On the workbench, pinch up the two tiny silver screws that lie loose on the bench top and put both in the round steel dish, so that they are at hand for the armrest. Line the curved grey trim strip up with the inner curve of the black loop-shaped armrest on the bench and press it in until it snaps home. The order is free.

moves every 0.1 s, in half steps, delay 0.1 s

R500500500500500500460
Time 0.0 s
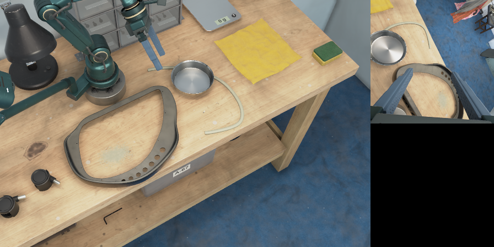C558 R492741449544582464494463407080

R502504500504508500460
R504508498510522499460
R506516498518540501482
R510522495526558498500
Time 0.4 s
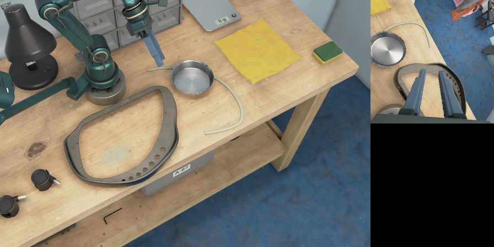C558 R493742449542583464488466407022

R514530495534576498500
R516534495538588496500
R518538495542598493500
R520542497541606489500
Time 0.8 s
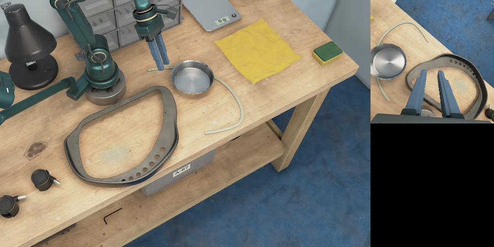C558 R495747448528590465451483415022

R522542497543612487500
R524544498541616487500
R526544498541618487500
R528544498539620489500
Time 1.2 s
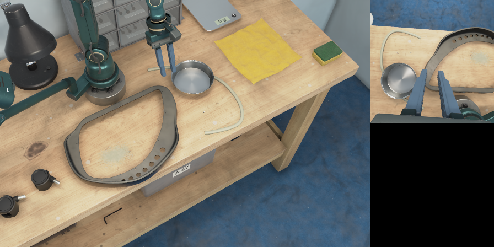C558 R498754448515596475409503458022

R528544498539620489500
R528544498538622492500
R528542498536622494500
R530542498536622496500
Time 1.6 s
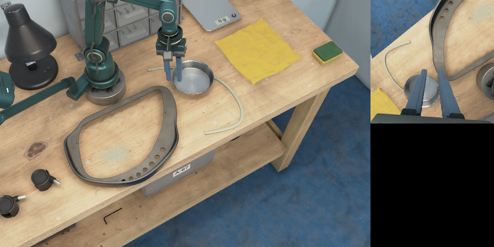C558 R503761448508599489403510524022

R530542498534622498500
R532542500534622500500
R532542500534622502500
R532542500534622506500
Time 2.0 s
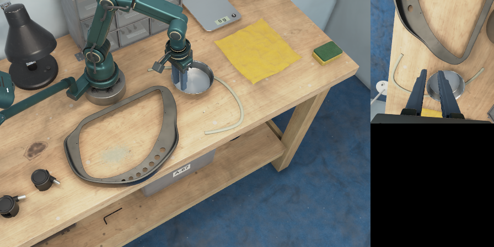C558 R507767448506600504440500580022

R532542498537622510500
R534542498537620512500
R534542498537620514500
R534542498537620518500
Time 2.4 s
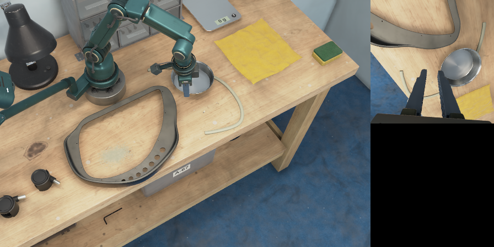C558 R513774447509598519503481598022

R534542498539618522500
R534542498542618523500
R532542498542614525500
R532540498542612527500
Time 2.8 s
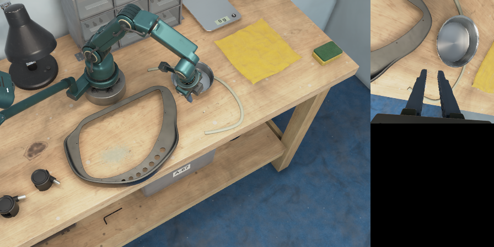C558 R519782447516593534569465563022

R528540498542604529500
R526538496542598529500
R524536496540590530500
R522532499538582528500
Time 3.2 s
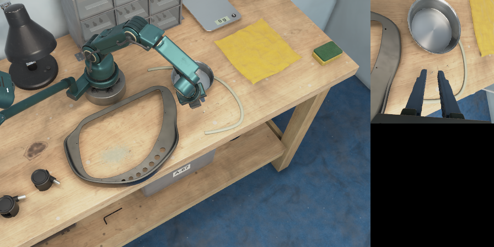C558 R522787447523587543594468515022

R520528499534574528500
R518526499532566526500
R516524497529558522500
R514522499527552520500
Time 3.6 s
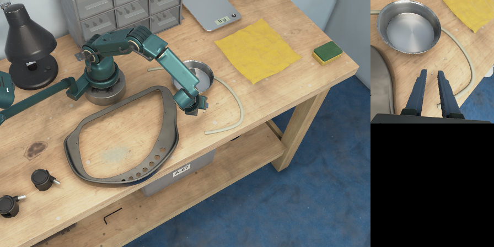C558 R526793446530582550594486468022

R512518497523544517500
R510514499517534515500
R508510499513524511500
R504506500
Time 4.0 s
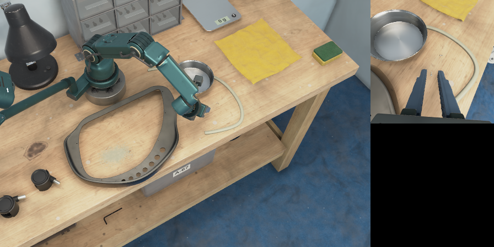C558 R528795446533579552586497449022

hold
hold
hold
R500502500500500500496
R502508502
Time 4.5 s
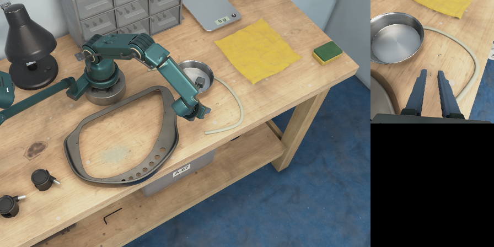C558 R528795446534578552584500445022

R502514506
R505522510
R505528510
R504528508
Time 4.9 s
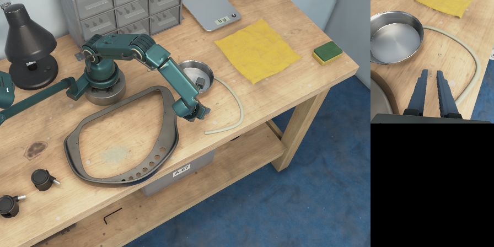C558 R528797447534578552584500445018

R504524506
R502518504
R502512502
hold
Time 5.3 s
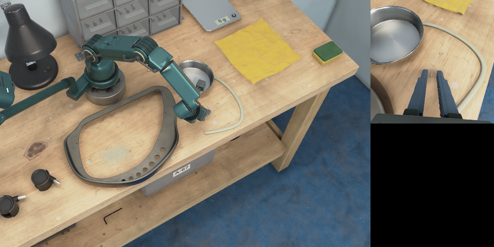C558 R529801448534578552584500445018

R500504500
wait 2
R500502500
R500500500500500500497
hold
